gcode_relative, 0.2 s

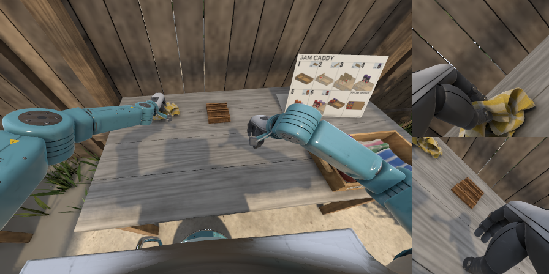R 429 -202 961, 0 0 -100, 100 1 0, 39, tips 15 20 124, 21 74 125, 4 74 125. L 723 161 879, 44 -3 -90, -90 7 -44, 0, tips 14 -37 125, 21 -49 125, 3 -49 125. Base. Camera 129 -6 1393, 60 -5 -80, -8 -100 0

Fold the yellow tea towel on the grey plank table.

T1 G91 G1 X0.0 Y0.0 Z0.0 A0.0 B0.0 C0.0 S39.9
T2 G91 G1 X-7.1 Y0.5 Z34.6
